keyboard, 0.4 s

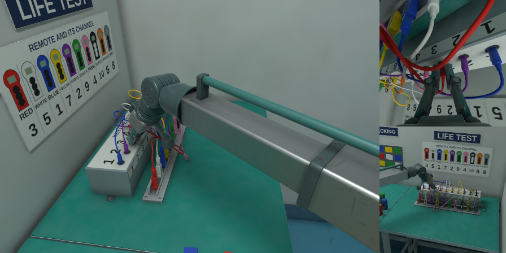R -177 416 613, -46 80 37, -63 0 -78, 11. Base. Camera 538, -2 53 85, 100 4 0

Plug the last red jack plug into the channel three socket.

> f5 x11
